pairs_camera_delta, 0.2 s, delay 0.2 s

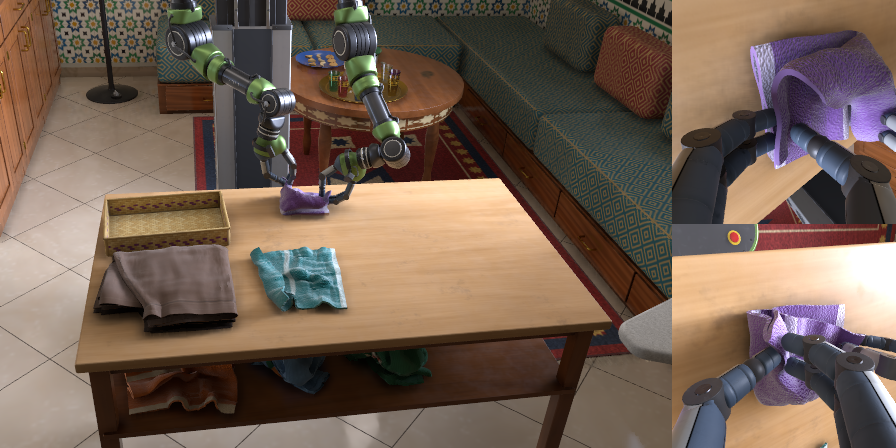R -142 -127 2058, 35 76 54, 92 -38 -7, 1, tips 0 -11 145, 12 6 147, -12 7 147. L -25 -81 2061, -58 69 43, -80 -58 -14, 10, tips 0 14 145, 12 -13 147, -12 -12 147. Base. Camera 1036, 5 -85 -52

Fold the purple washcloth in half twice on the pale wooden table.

R: position x=+0 y=+0 z=+0 grip=-1 thumb thumb_x=+0 thumb_y=+8 thumb_z=-3 index index_x=+0 index_y=-6 index_z=-3 middle middle_x=+0 middle_y=-5 middle_z=-2 | L: position x=+3 y=+2 z=+1 rotation rx=+0.1 ry=+0.0 rz=+0.0 grip=-10 thumb thumb_x=+0 thumb_y=-7 thumb_z=+0 index index_x=+0 index_y=+8 index_z=+0 middle middle_x=+0 middle_y=+9 middle_z=+0 | base forward=+0 left=+0 turn_left=+0.0
